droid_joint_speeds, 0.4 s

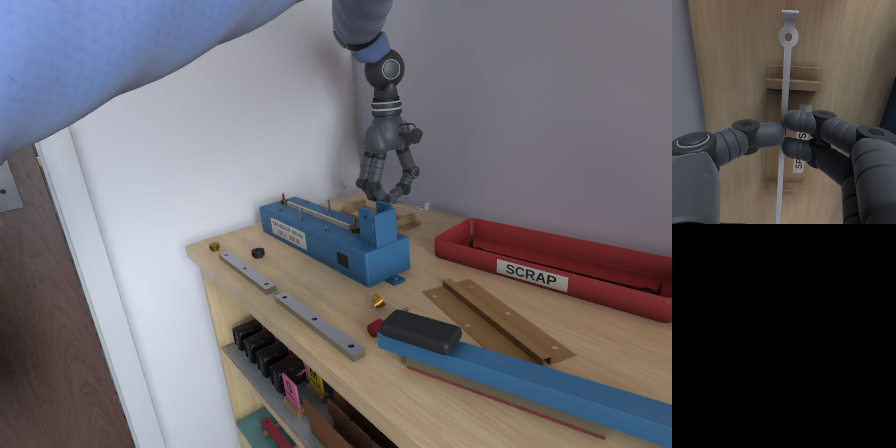R joints 113 4 -118 70 -73 30 -21, 898 75 48, 0 0 -100, -100 5 0, 0, tips 0 -11 158, 15 9 160, -15 9 160. Torso joints 457. Camera 263 -570 339, 56 75 -35, 77 -62 -10

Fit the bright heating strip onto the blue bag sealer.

[0.01, 0.00, 0.00, -0.01, -0.01, 0.01, -0.01, 1.00, 0.000, 0.000, 0.000, 0.000, 0.000, 0.000, 0.000, 0.000, 0.000, 0.000]
